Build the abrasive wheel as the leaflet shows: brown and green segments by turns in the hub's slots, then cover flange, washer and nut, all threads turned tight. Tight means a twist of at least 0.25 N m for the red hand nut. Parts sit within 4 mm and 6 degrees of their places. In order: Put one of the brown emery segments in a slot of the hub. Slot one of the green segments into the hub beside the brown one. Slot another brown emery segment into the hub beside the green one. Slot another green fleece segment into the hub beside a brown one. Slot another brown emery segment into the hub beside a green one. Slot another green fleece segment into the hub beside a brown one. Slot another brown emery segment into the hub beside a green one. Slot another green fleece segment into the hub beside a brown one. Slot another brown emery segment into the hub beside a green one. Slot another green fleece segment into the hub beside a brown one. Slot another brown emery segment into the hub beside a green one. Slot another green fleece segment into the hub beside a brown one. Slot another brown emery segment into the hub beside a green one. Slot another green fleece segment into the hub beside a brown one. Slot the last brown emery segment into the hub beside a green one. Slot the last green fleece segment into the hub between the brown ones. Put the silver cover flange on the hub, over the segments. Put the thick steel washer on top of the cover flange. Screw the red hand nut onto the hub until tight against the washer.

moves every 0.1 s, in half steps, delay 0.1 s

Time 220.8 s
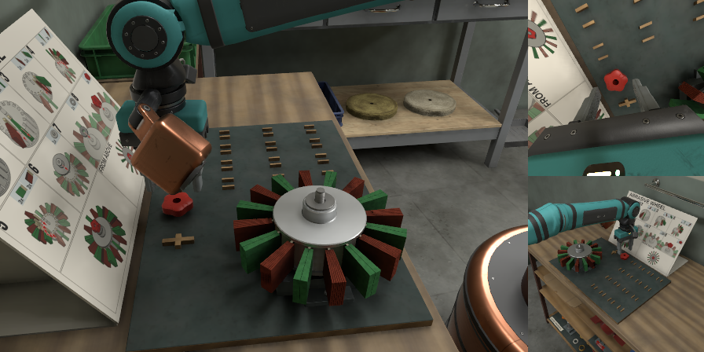C535 R465596381501600500600499497058

hold
R503512503
R503528503
R503542503
R502544501
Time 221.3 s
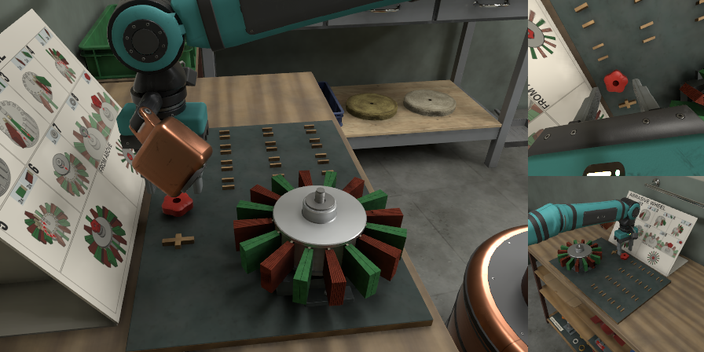C535 R465598381501600500600499498058

R502534501
R502522501
R502512501
R502504501499500502500
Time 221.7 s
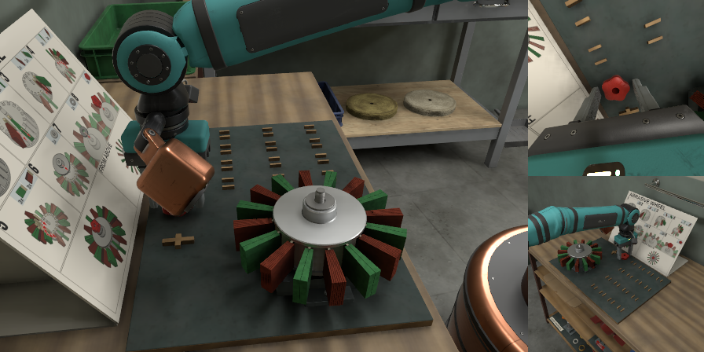C535 R465604381501600500600499497058

hold
hold
hold
R502496501500500500460
